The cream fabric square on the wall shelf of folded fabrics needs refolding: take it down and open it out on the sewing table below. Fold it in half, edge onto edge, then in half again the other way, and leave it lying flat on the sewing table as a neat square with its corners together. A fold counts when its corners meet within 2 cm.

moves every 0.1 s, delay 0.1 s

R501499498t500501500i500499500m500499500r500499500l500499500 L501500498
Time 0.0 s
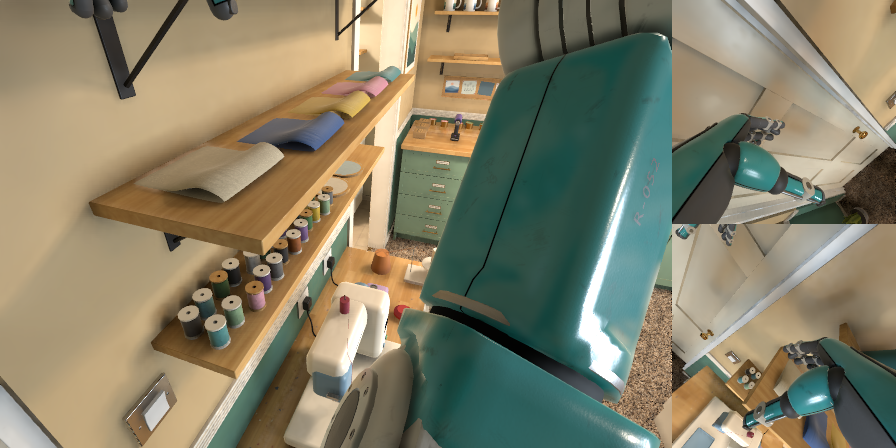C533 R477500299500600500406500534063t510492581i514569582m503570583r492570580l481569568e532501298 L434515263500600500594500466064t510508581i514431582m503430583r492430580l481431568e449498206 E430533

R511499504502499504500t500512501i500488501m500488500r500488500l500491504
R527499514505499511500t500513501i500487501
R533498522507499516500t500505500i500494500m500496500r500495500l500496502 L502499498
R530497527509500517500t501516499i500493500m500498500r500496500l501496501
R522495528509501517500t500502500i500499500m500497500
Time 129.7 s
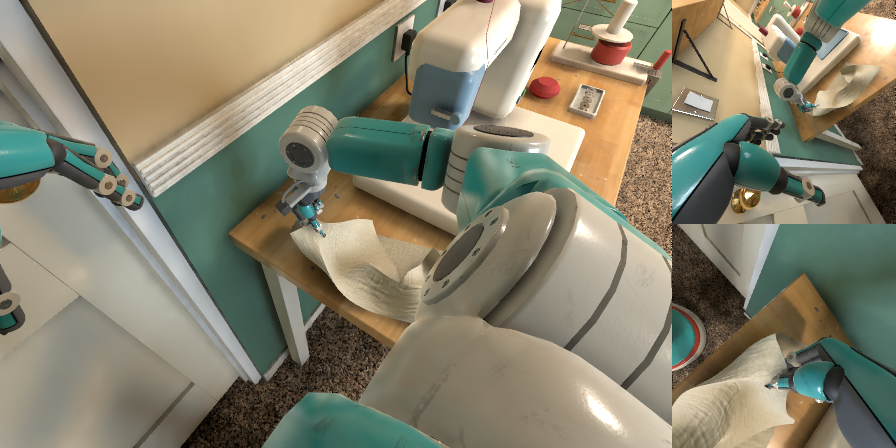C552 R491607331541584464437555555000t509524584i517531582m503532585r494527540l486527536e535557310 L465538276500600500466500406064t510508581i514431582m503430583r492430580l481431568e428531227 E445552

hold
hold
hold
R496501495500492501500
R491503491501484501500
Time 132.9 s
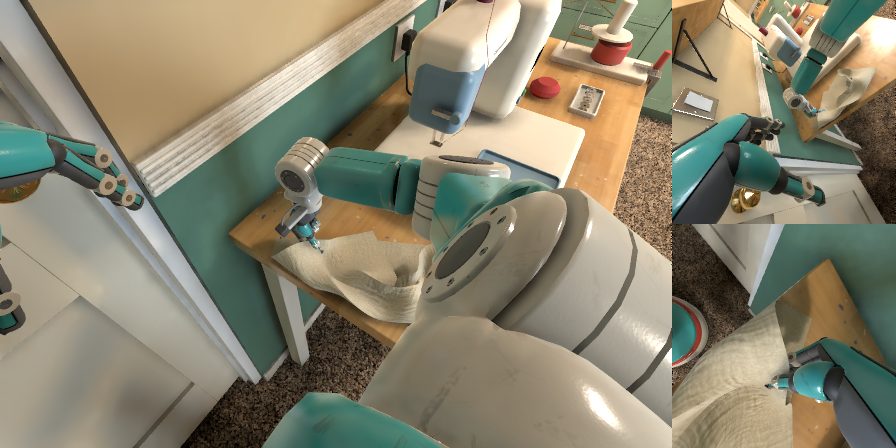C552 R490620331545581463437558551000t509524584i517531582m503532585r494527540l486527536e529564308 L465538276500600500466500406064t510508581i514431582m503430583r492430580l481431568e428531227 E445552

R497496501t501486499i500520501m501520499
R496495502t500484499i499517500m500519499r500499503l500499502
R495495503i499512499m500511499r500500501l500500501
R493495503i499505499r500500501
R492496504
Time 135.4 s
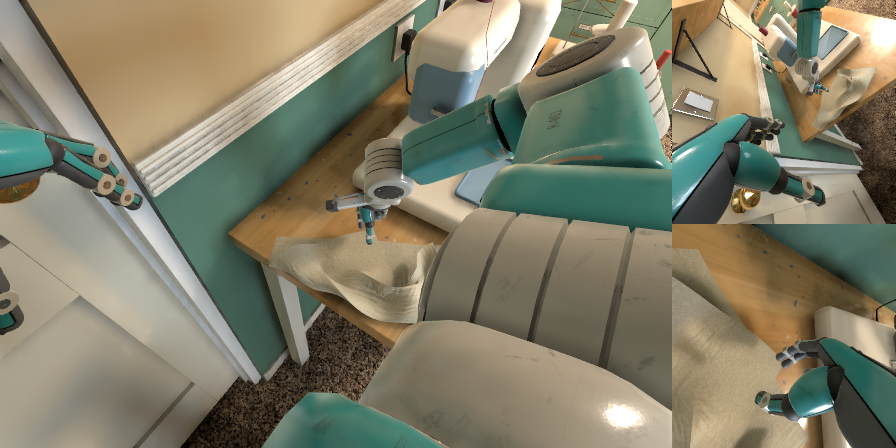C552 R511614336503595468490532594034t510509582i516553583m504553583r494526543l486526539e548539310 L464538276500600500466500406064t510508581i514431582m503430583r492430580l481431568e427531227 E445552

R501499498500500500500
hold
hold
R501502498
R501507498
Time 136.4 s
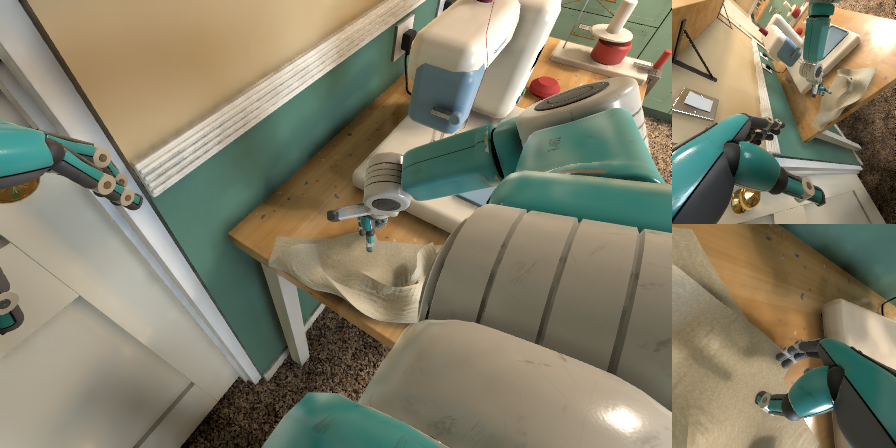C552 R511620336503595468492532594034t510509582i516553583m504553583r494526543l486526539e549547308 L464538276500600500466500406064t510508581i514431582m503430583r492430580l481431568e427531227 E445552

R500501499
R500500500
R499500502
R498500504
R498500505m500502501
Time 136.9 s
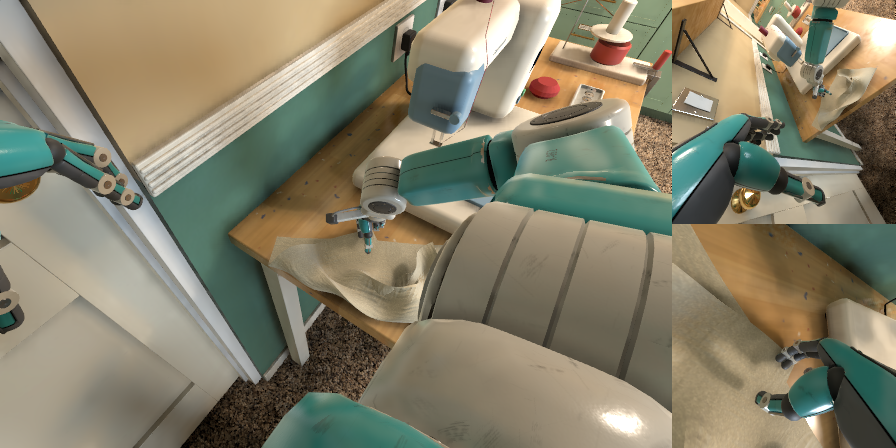C552 R511621336503595468492532594032t510509582i516551582m504551582r494526543l486526539e548550307 L464538277500600500466500406064t510508581i514431582m503430583r492430580l481431568e428531227 E445552

R497499507i500503501m500503501
R497499508m500504501
R497500509i500504501
R497500509m500504500
R496500509i501506500
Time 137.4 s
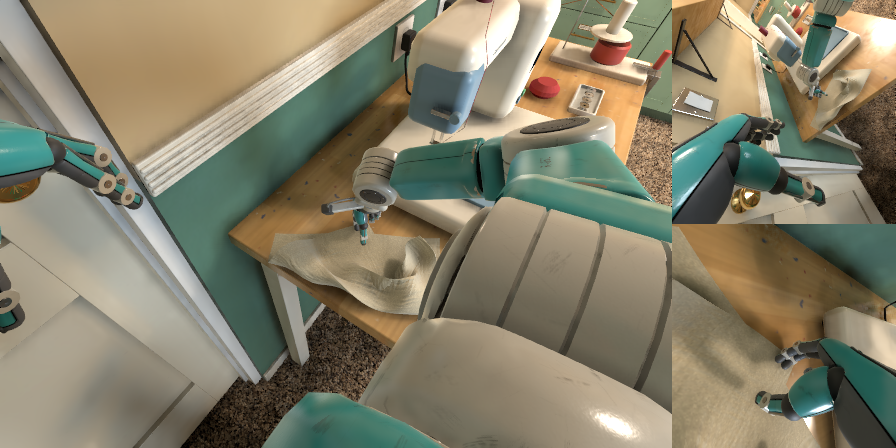C552 R509621341503595468492532594032t510509582i515550583m504551583r494526543l486526539e546554307 L464538277500600500466500406064t510508581i514431582m503430583r492430580l481431568e428531228 E445552

R496500508
R497500508i501506500m500504501
R497500507i501506500
Ri501507500
R500500500m501503501
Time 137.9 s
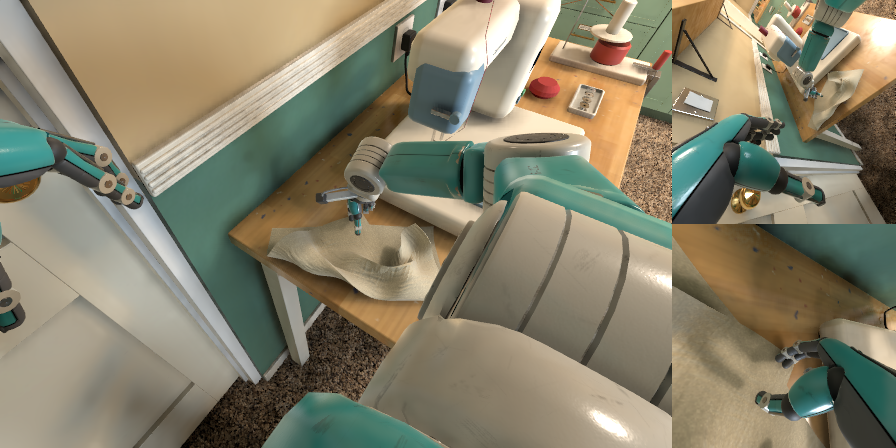C552 R507621346503595468492532594034t510509582i516551583m504553582r494526543l486526539e543557307 L464538277500600500466500406064t510508581i514431582m503430583r492430580l481431568e428531228 E445552

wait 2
Ri500506500
R500498499
R500490498
R502482497501501500500
R505478494502503500500i500498500m500498500
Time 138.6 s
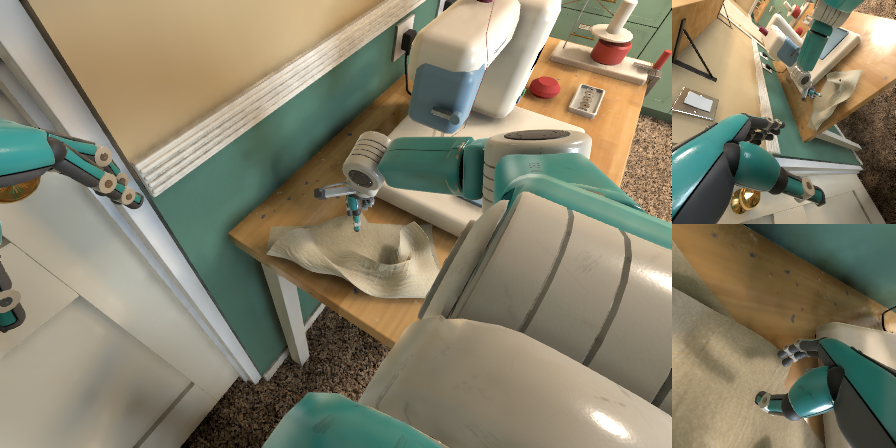C552 R507619346503595468492532594038t510509582i516558583m505556583r494526543l486526539e543556307 L464538277500600500466500406064t510508581i514431582m503430583r492430580l481431568e428531227 E445552

R510479488504505500500i500495500
R516481481507508500500
R518485474508509500500
R519491470506510500500
R522494470505511500500
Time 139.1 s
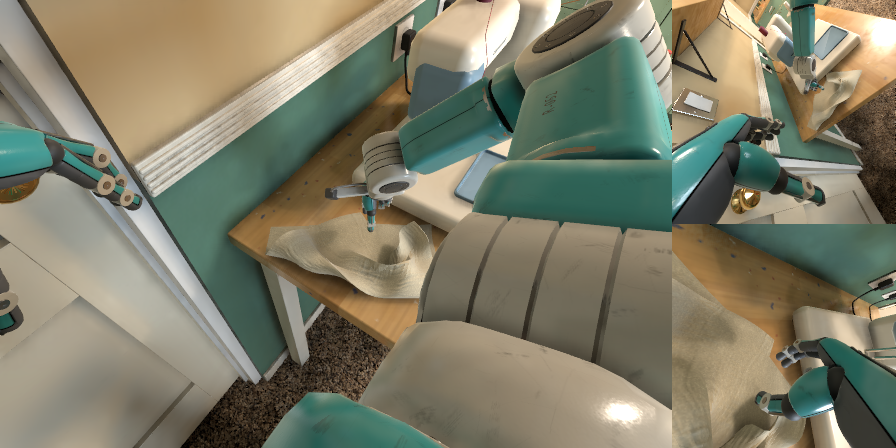C552 R513610338500598478503522597035t510509582i516553583m505554583r494526543l486526539e545534312 L464538276500600500466500406064t510508581i514431582m503430583r492430580l481431568e427531227 E445552

R525496471506511500500
R523498475505509500500
R513499485503506500500
hold
R501499498
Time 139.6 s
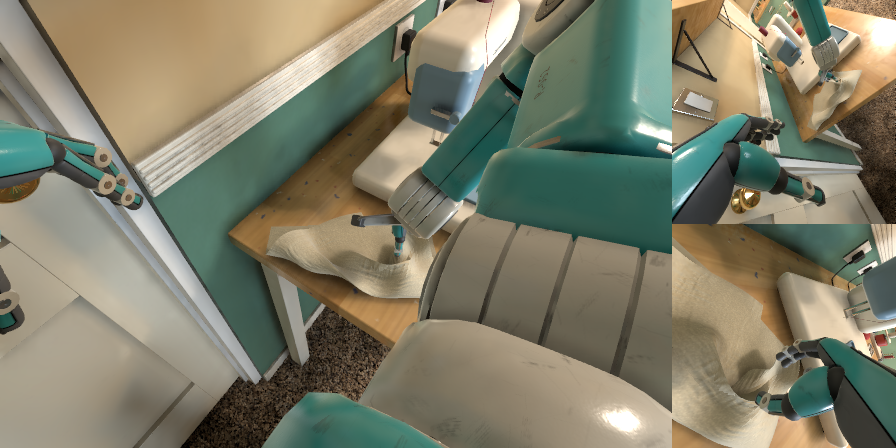C552 R522609328497599485517515597035t510509582i516553583m505554583r494526543l486526539e544525312 L464538276500600500466500406064t510508581i514431582m503430583r492430580l481431568e427531227 E445552

hold
hold
R492498497503494500500
R484497496505489500500
R482497495506486500500
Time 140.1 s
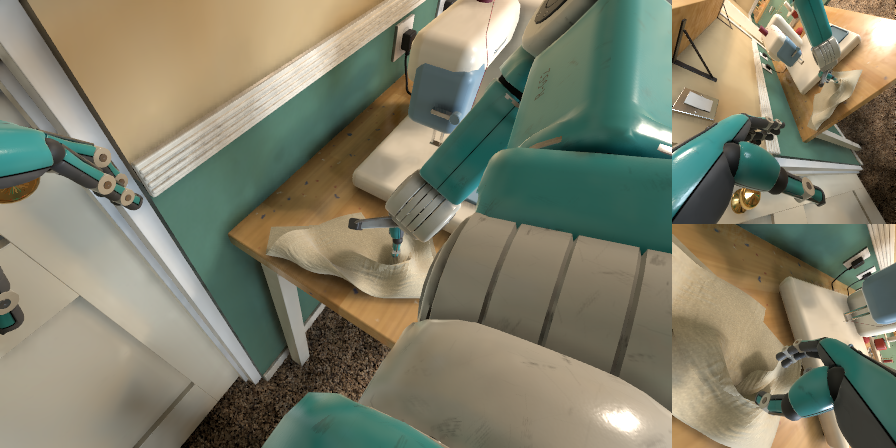C552 R520609327498599488512513598035t510509582i516553583m505554583r494526543l486526539e544525312 L464538276500600500466500406064t510508581i514431582m503430583r492430580l481431568e427531227 E445552

R484498493506486500500
R486500491507487500500
R489502490507488500500
R494501493504492500500
hold
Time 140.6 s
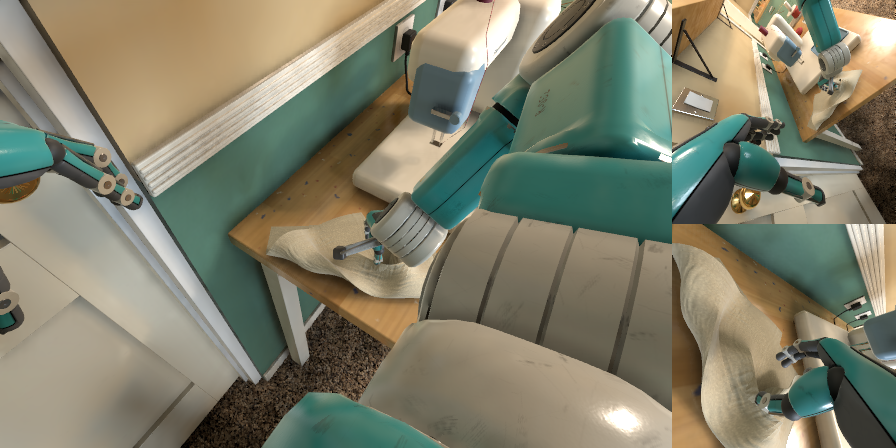C552 R512609324500600499489501599035t510509582i516553583m505554583r494526543l486526539e546531312 L464538276500600500466500406064t510508581i514431582m503430583r492430580l481431568e428531227 E445552

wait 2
R501499498
hold
Rt500496501i500505500m499502500r500500501
Rt500485499i499517497m499511498r499501511l501499505
Rt499474494i498527492m499523495r498517529l500505520
Rt499474489i498527488m499527490r498542530l496528529
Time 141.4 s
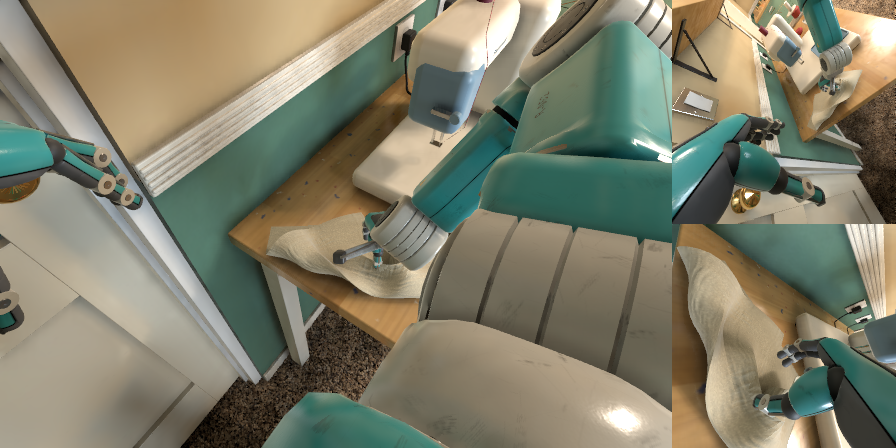C552 R512609324500600499488501599045t510503583i516560582m504557583r493526546l486525540e546532312 L464538276500600500466500406064t510508581i514431582m503430583r492430580l481431568e428531227 E445552

Rt499481489i499518490m499523489r499559511l493553513
Rt501490492r500545496l494551494
Rt501495495
Rr500507496l500511491
R501500499t500502502i500494505m500494505r500494505l502495505
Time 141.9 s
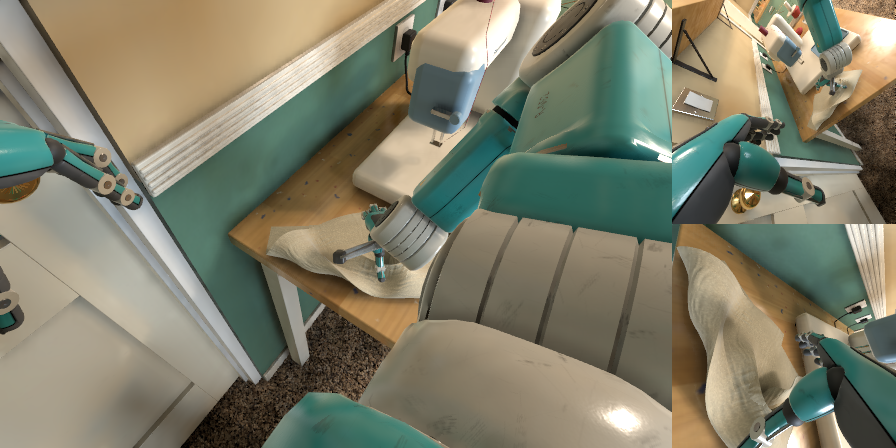C552 R512609324500600499488501599063t510475571i514587570m503587571r492586570l479580557e546532312 L464538276500600500466500406064t510508581i514431582m503430583r492430580l481431568e428531227 E445552

R501503499t500508507i500488509m500488509r500489508l502492509
R501505499t500511507i500487508m500488508r500488508l501489510
R500506498t500510506i500486508m500487507r500488507l500490507
R500507498i500488505m500487504r500489504
R501507499t500504502i500494503m500495502r500495502
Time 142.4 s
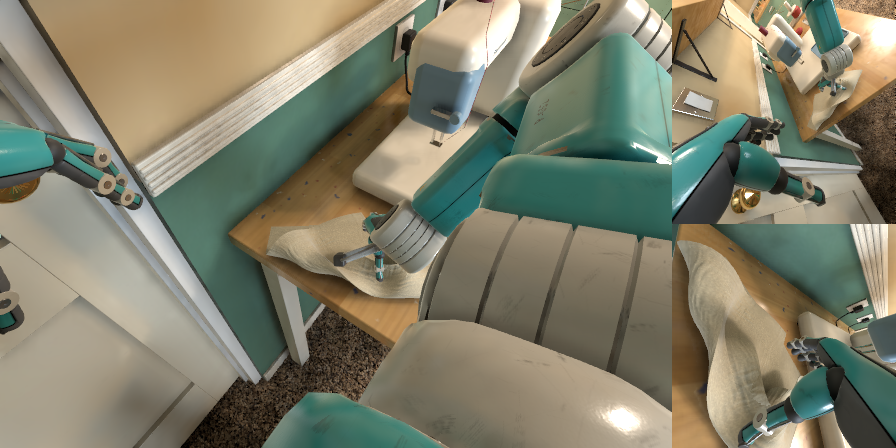C552 R512611324500600499488501599063t510485577i514574580m503574580r492574578l481570566e547534311 L464538276500600500466500406064t510508581i514431582m503430583r492430580l481431568e428531227 E445552

R501507499t500504502i500497501m500497501r500495500
R501507498t500506502i500498500m500498500
R500506498t500506502r500498500
R500506499t500503501l500503498
R500506499t500503501
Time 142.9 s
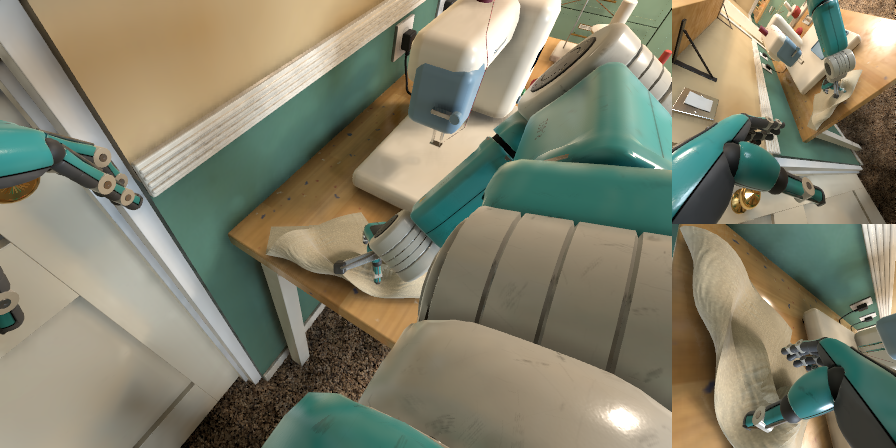C552 R512615324500600499488501599063t510492581i514565583m503566583r492565580l481566569e548539310 L464538276500600500466500406064t510508581i514431582m503430583r492430580l481431568e428531227 E445552

Rl500499501
R501501499l500498501
Rt500501500
Rl501498501
hold
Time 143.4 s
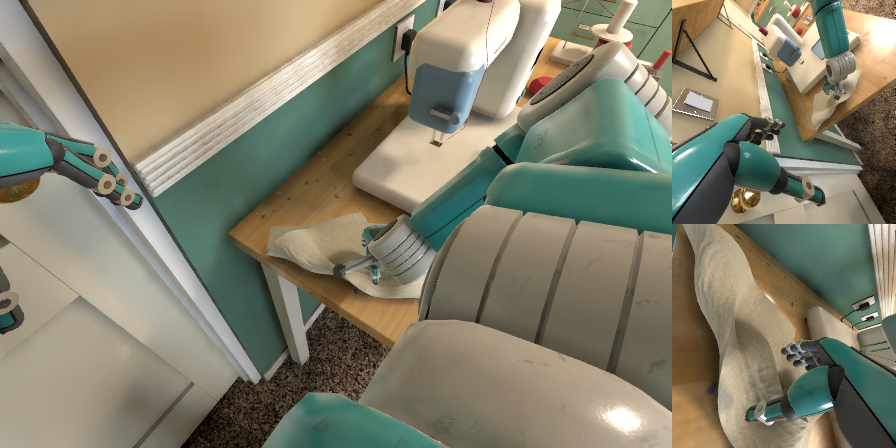C552 R512617324500600499488501599059t510496582i514565583m503566582r492566580l482565569e549542309 L464538276500600500466500406064t510508581i514431582m503430583r492430580l481431568e427531227 E445552

R500503498
R500508498
R501509499
R501508499
R501507499
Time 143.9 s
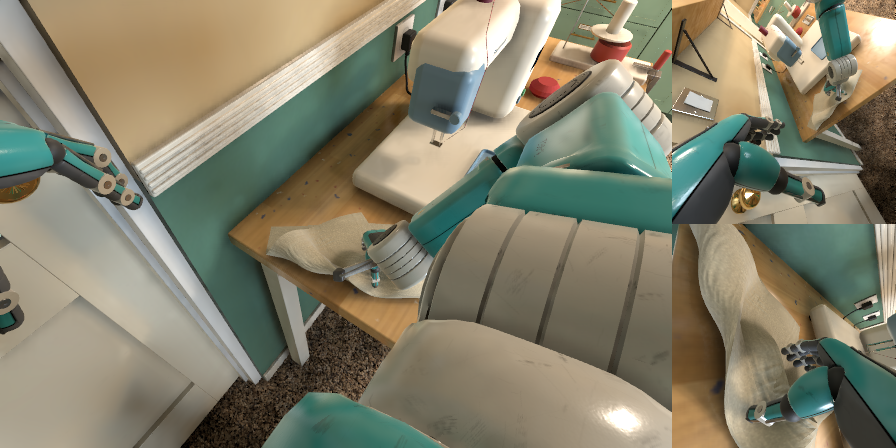C552 R512620324500600499488501599059t510497582i514565583m503566582r492566580l482565570e550545308 L464538276500600500466500406064t510508581i514431582m503430583r492430580l481431568e428531227 E445552

R500506498
hold
hold
R501500499
Rm500499500
Rm500499501
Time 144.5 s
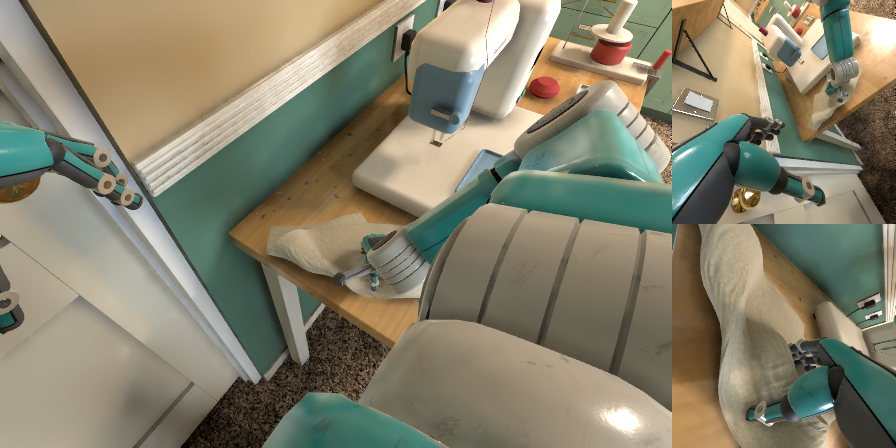C552 R512623324500600499488501599059t510497582i514565583m503566582r492566580l482565570e550548307 L464538277500600500466500406064t510508581i514431582m503430583r492430580l481431568e427531227 E445552

Rt500492498i500511496m500510498r500510497l499508495
R501501499t500490496i500512495m500512497
Rt500492497i500508497m499512497
R500501499i500501499m499507497
Rm500501499
R500500498m500497501
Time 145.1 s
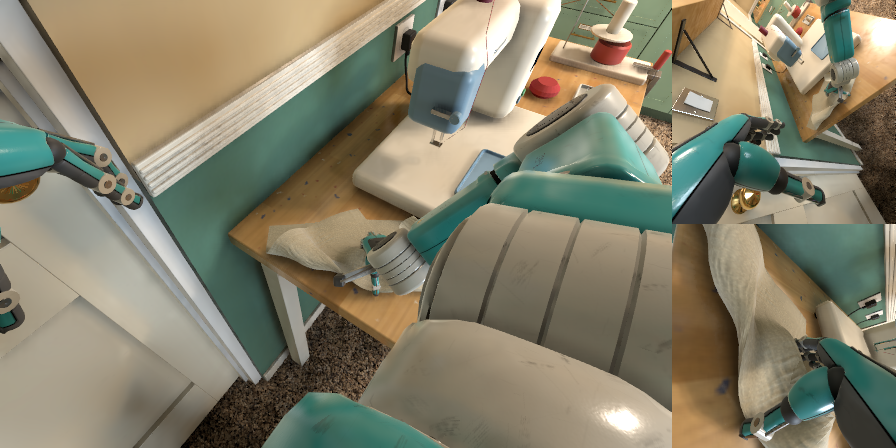C552 R512623324500600499488501599063t510487579i514575579m502579579r492575577l481572565e550548307 L464538277500600500466500406064t510508581i514431582m503430583r492430580l481431568e428531227 E445552

hold
Rl500501499
R501500499m501496501
Rm501496501
Rm501495501
R500495498
R500487498m500495502
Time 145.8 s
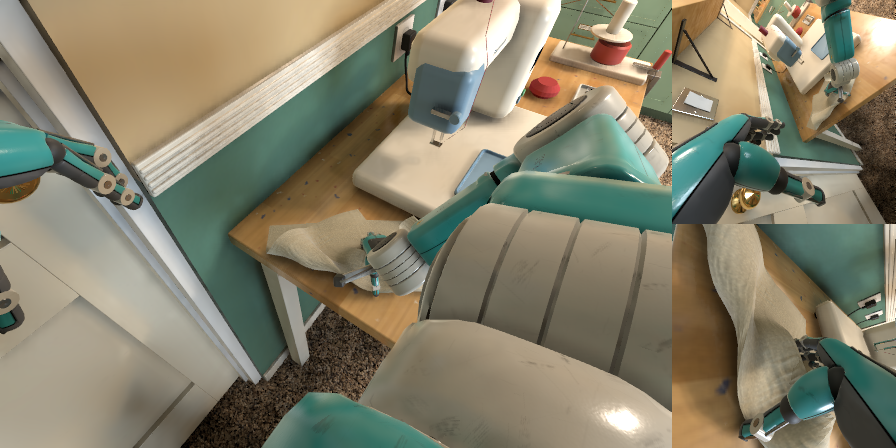C552 R512623324500600499488501599063t510487579i514574579m503576579r492575577l482571566e550549307 L464538277500600500466500406064t510508581i514431582m503430583r492430580l481431568e427531227 E445552

R501480499m500499501
R501478499m500502500
R500479500500498500500
R499481503500495500500
R499484507500490500500
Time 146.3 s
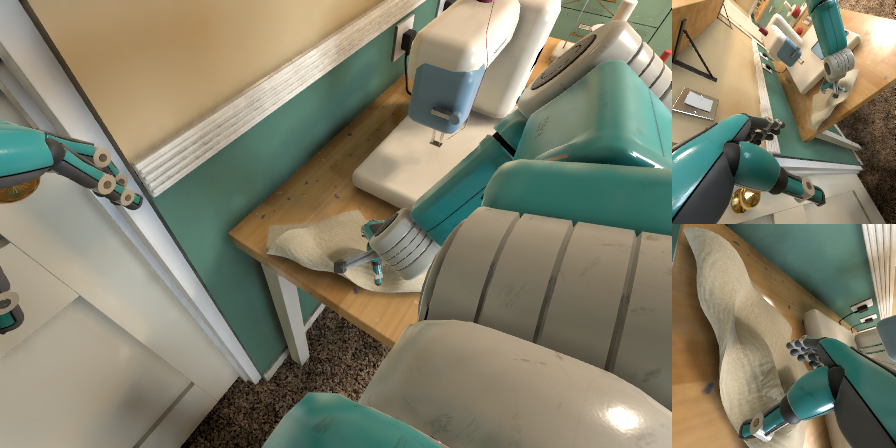C552 R512615324500600499487501599063t510487579i514574579m503574580r492575577l481572565e548538310 L464538276500600500466500406064t510508581i514431582m503430583r492430580l481431568e427531227 E445552

R498487511500486500500
R497489514500484500500
R497490515501483501500
R497490515501482501500
R497490515500482500500
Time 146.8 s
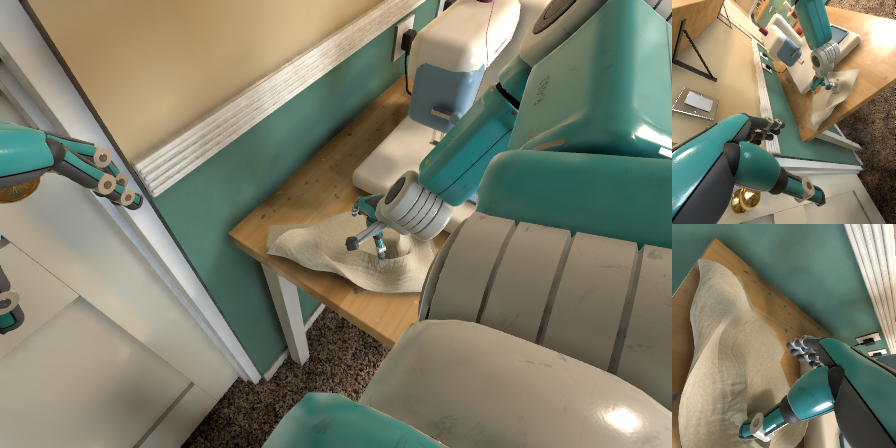C552 R511608331500600499463501593063t510487579i514574579m503575580r492575577l481572565e545527312 L464538276500600500466500406064t510508581i514431582m503430583r492430580l481431568e428531227 E445552

R497489515500483500500
R497489515500483500500
R498492510500486500500
R500495504
R501498500
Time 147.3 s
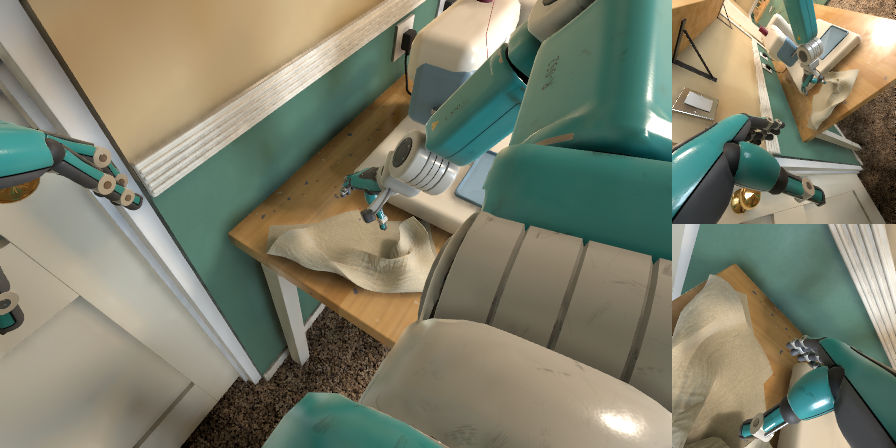C552 R509603339500600499436501577063t510487579i514574579m503575580r492575577l481572565e544523311 L464538276500600500466500406064t510508581i514431582m503430583r492430580l481431568e428531227 E445552

hold
hold
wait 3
Re503503499
Re508506497
hold
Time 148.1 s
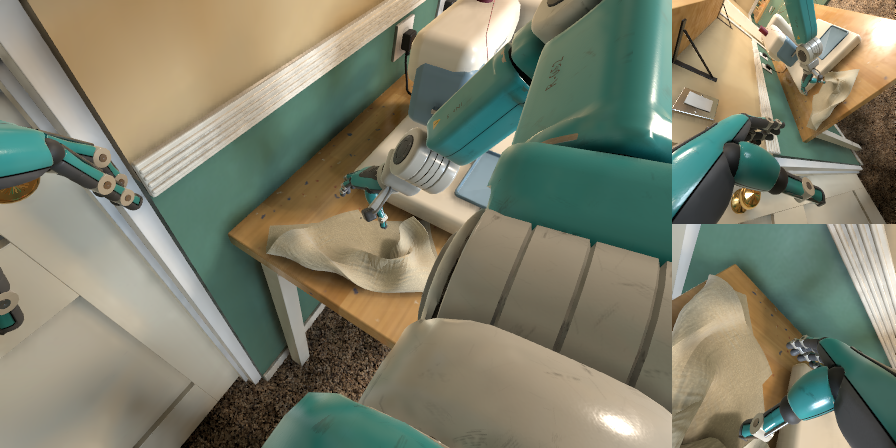C552 R509603339500600499436501577063t510487579i514574579m503575580r492575577l481572565e545523311 L464538276500600500466500406064t510508581i514431582m503430583r492430580l481431568e428531227 E445552

R503501497501497500500t500508503i500493504m500490502r500491503l500493504e509507496
R509506495501491500500t500513503i500491504m500487502r500489503e511510495
R513510492501487501500i500488503r500490502e512511494
R515511491501486501500i500491501m500494501r500493501l500496502
R514512490501486501500
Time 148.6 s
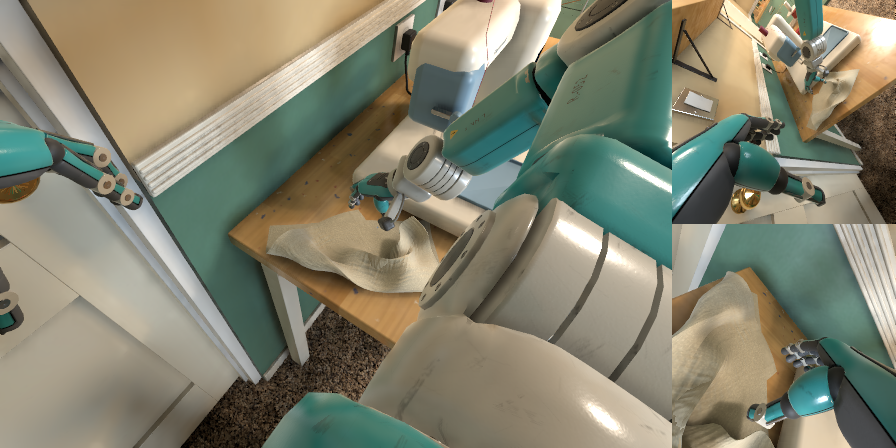C552 R512606337500600500426500567054t510499582i514563583m503563582r492564580l482563570e550527309 L464538276500600500466500406064t510508581i514431582m503430583r492430580l481431568e427531227 E445552

R512511492501489500500t500501500r500497500
R509510494500492500500t500504501i500499500m500499500
R507510495500494500500t500501500
R505512495e501511500 Le501501500
R503512496
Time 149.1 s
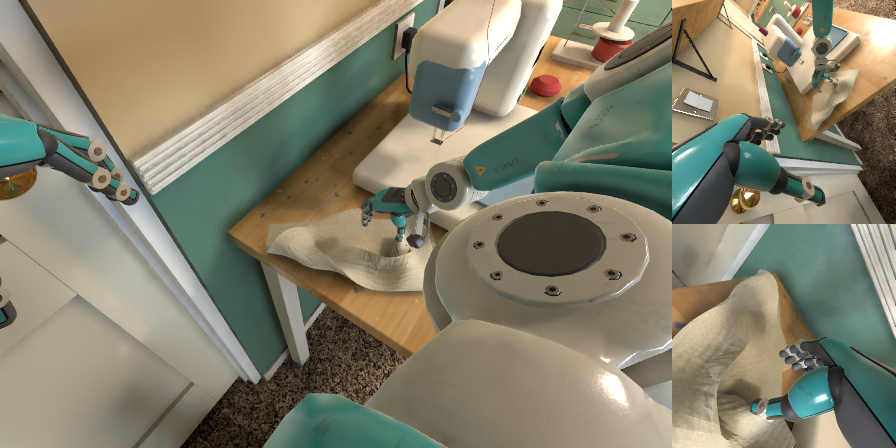C552 R517611334499600501417499555048t510502582i514560583m503560583r492560580l482562571e556532304 L465536276500600500466500406064t510508581i514431582m503430583r492430580l481431568e428530227 E445552

R501511496
R501511496
R501505497
hold
hold
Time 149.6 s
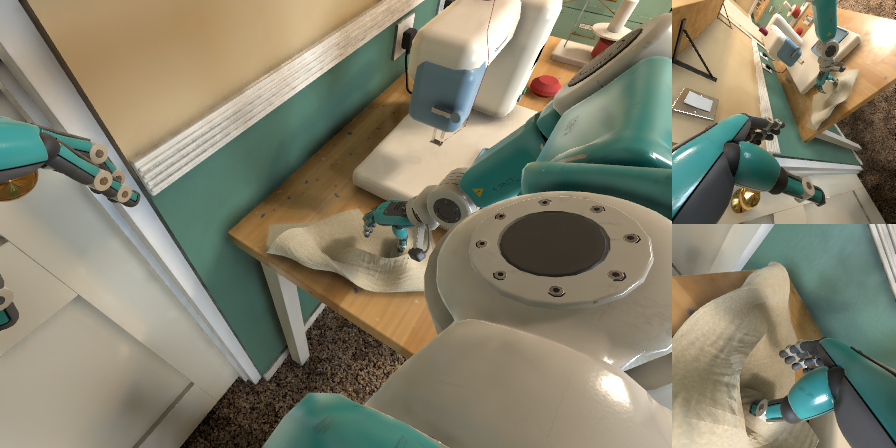C552 R518617334499600501416499555049t510501582i514560583m503560583r492560580l482562571e553536307 L464537276500600500466500406064t510508581i514431582m503430583r492430580l481431568e428531227 E445552

R500500499502506500500
R500502499503512499500
R502504498503513497500
R502505498502511497500
R501506499501507498500
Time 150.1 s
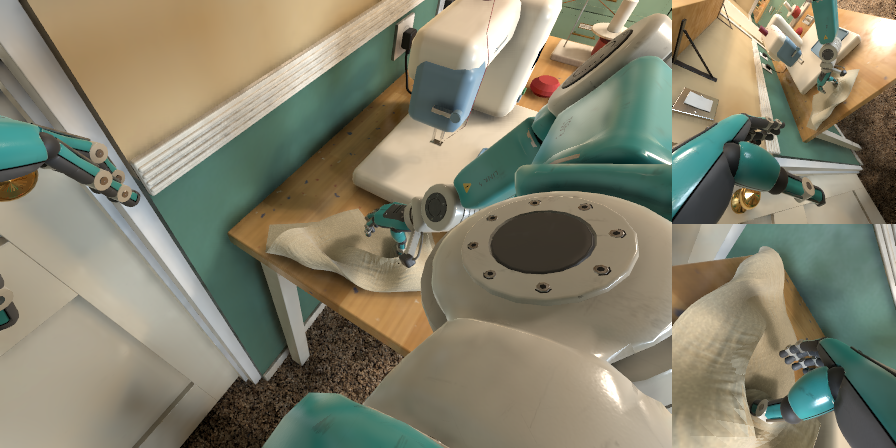C552 R518618334501600504425498566049t510501582i514560583m503560583r492560580l482562571e552536307 L464537276500600500466500406064t510508581i514431582m503430583r492430580l481431568e427531227 E445552

R500507499
R500507498
R500507498
R500505499
hold
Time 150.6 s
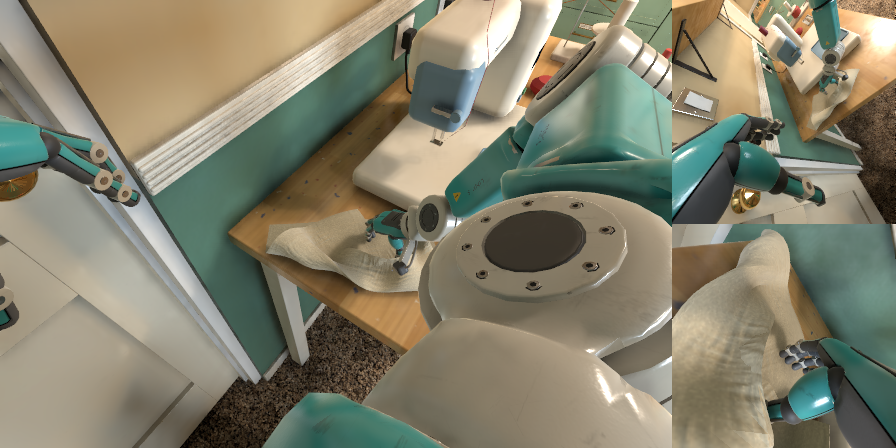C552 R518622334503600505428499569049t510501582i514560583m503560583r492560580l482562571e549539309 L464537276500600500466500406064t510508581i514431582m503430583r492430580l481431568e428531227 E445552

R501501499
Rm499500500
Rt500501501
Rt500491500i499509500m499510500r500509500l500507497
Rt500485496i499517495m499517497r500514498l500511494
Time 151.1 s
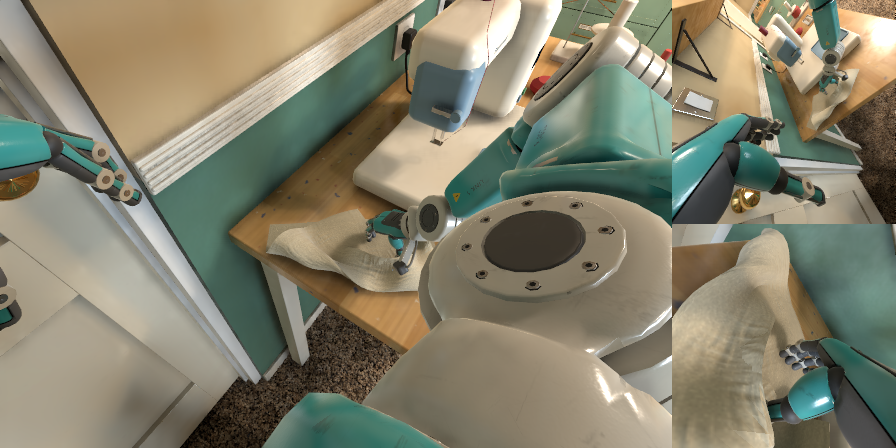C552 R519622334503600504428499569049t510501582i514560583m502561583r492561580l482562571e549539310 L465537277500600500466500406064t510508581i514431582m503430583r492430580l481431568e428531228 E445552

R501503499t500483495i499517494m500517496
Rt501486494i500512494m500512496
R500502498t501491495i501505497m501501499
Rt501495497i501502498m501496501
R500501499t500505502i501491504m500494501r500493502l500494504
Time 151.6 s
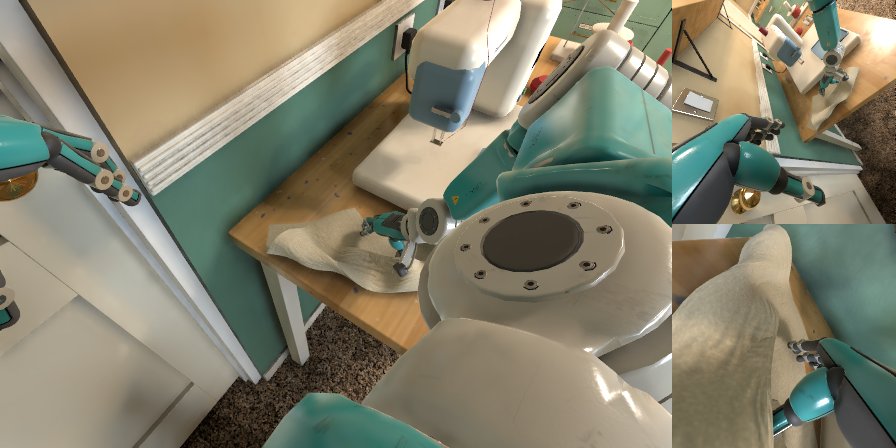C552 R519623334503600505428499569063t511482576i513576579m502579579r492574578l482572565e548540310 L465537276500600500466500406064t510508581i514431582m503430583r492430580l481431568e428530227 E445552

R500501499t500520507i501484506m500491502
Rt501533506i500477505m500488502
Rt502536504i500475505m500489502
Rt502530502i500479504m500494501r500499500
Rt502527499i501481500m500494502r500494500l500496502
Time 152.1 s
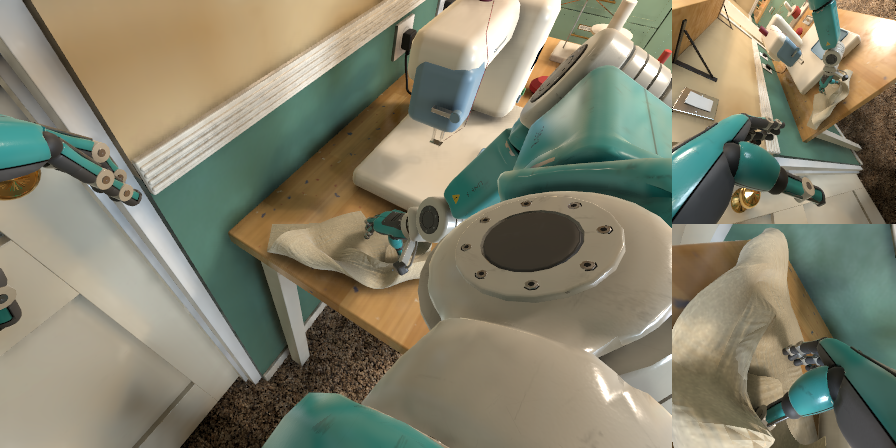C552 R519622334503600505428498569060t509496581i513566583m502567581r492567580l482566569e549539310 L465537277500600500466500406064t510508581i514431582m503430583r492430580l481431568e428531228 E445552

Rt502514501i501488500m500497502
Rt502510501i501488498m500495501r500490500l500493503
Rt502504501i501491499m500496500r500491500l500492502
Rt502501500i501495499m500498499
Rt502500500m500499500r500496500l500495500
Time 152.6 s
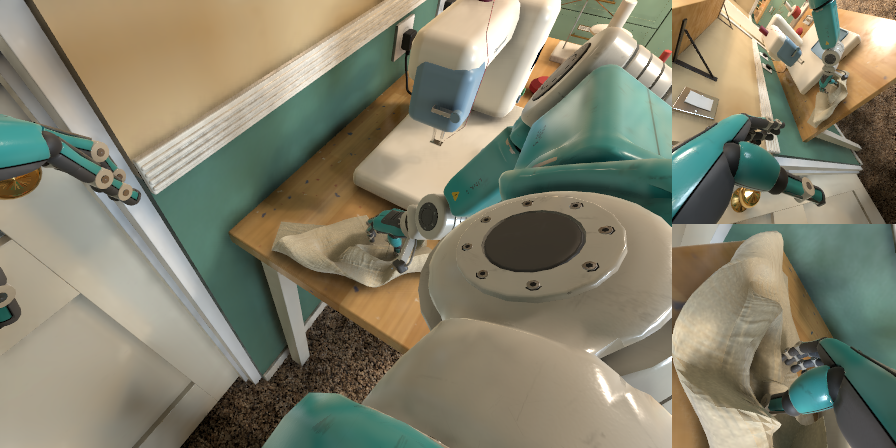C552 R519622335503600504428499569040t508506583i513554583m503559583r492555580l482557572e549539311 L464537277500600500466500406064t510508581i514431582m503430583r492430580l481431568e428531229 E445552

Rt502499500r500497500
Rt502499500m500499500r500497500l500498500
Rt502498500
Ri500499500
R501503498t501494499i500504500m500504500r500505500l500504499
R501501498t501487498i500514499m500512499r500516499l500514496
R501501498501500501500t502482496i500521497m500516497r500518499l500518493
